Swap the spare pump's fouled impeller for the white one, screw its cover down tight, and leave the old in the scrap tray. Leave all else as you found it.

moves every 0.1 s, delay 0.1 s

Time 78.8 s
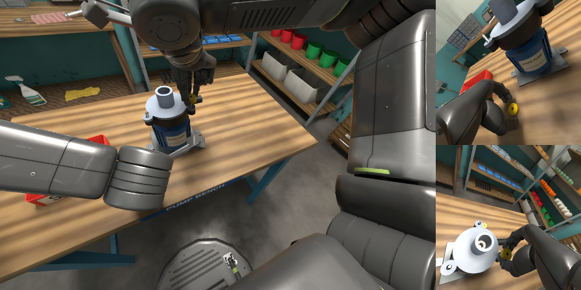C553 R488561332500600500518500598020t515528624i523561626m506564625r490543556l478542551e561509319 L465599295500600500566500425042t516481624i523425625m506425625r490460566l478461559e412517264

R500505499
R500505499
R500503499
hold
Rt501512497i499494498m500496498
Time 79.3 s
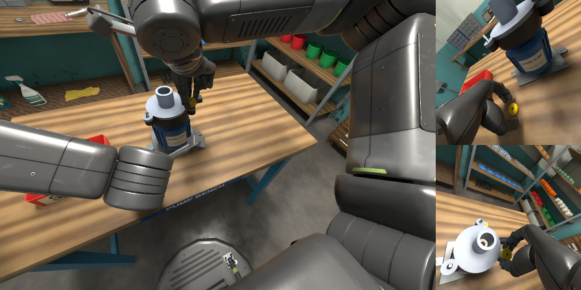C553 R488564332500600500518500598020t515528625i523561625m506563625r490543556l478542551e561510320 L465599295500600500566500425042t516481624i523425625m506425625r490460566l478461559e412517264

Rt501514496i499493497m500495498
Rt501516495i499492497
Rt501512497i499494498m500496499 Lt499497500i500502500m500503500
R501500499500499500500t500504500i500498500m500499500 Lt500497500i500501501m500502500l501500500
Rt500499500i500501500m500501500 Lt500492499i500503500m500504499r500500498l501500499
Rt500499500i500502500m500502500 Lt500501500i500499500m500501500r501500500l501500500
R503500499t500498500i499502500m500502500 Lt500501500i500502500r500500501l500500501
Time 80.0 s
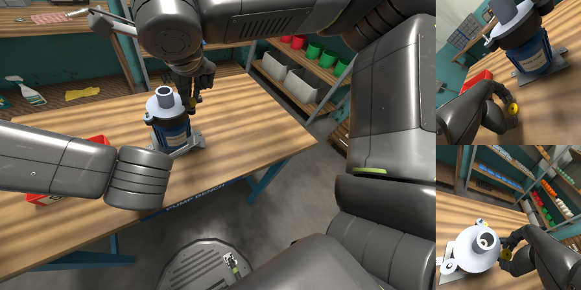C553 R488564332500600500517500598022t516526625i524562625m506564624r490543556l478542551e562510320 L465599295500600500566500425034t515476624i523427625m506428625r490460565l479461559e412517264

R515499500500501500500t500498500i499503500m500503500 Lr500500501l500500501
R522497502t500497500
R497497510i500502500m500501500
R463498513t500501499i501504500r500499502l500499501
R456500496m500501500r500497503l501498505e456493501
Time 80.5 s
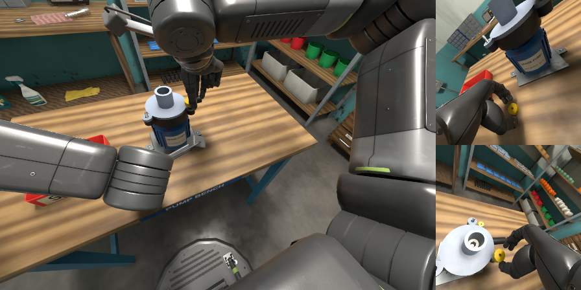C553 R490564334500600500518500598032t511519625i523565625m506567624r490543556l478542551e565511320 L465599295499600500566500425036t515478624i523428625m506428625r490460566l479461560e411517264

R474499477t507510499r500497503
R517499470t502505500m500501501r500498503
R549498479r500501504l500499503
R551499505r500500505
R528501522t499500500i498494499m498488497r500501503
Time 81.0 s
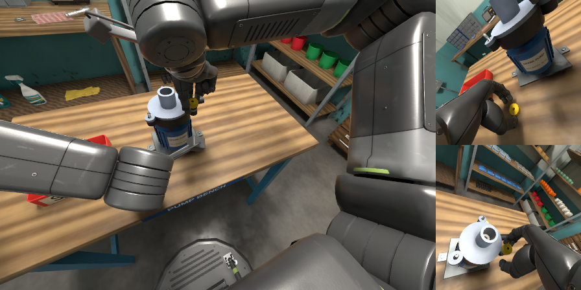C553 R492564327500600501518499598034t516525624i526577626m507573626r490540562l478540557e563509319 L466599295500600500566500425036t515478624i523428625m506428625r490460566l479461560e413517264

R483500528i499494499m500497499r500500502l500500501e486504505
R450500518i500499500m500501500r500500502l501500501e454497505
R450499493m500501500e451492501
R472499473t516507501e472492497
R517499470t509508500l500500501
